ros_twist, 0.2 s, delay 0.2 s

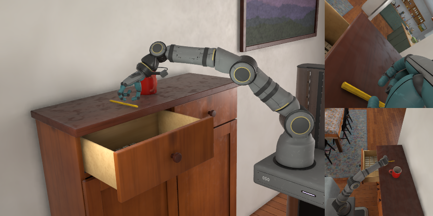R 457 -450 1187, 14 -13 -98, 95 -26 17, 11, tips 14 23 90, 14 56 91, 5 37 63. Camera 1201 556 1520, -64 -71 -28, -73 68 -5

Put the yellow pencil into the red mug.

twist: {linear: {x: -0.003, y: 0.002, z: -0.023}, angular: {x: 0.00, y: 0.00, z: 0.00}}
gripper: {position: 0.011}
thumb: {thumb_x: 0.000, thumb_y: 0.000, thumb_z: 0.000}
index: {index_x: 0.000, index_y: 0.000, index_z: 0.000}
middle: {middle_x: 0.000, middle_y: 0.000, middle_z: 0.000}
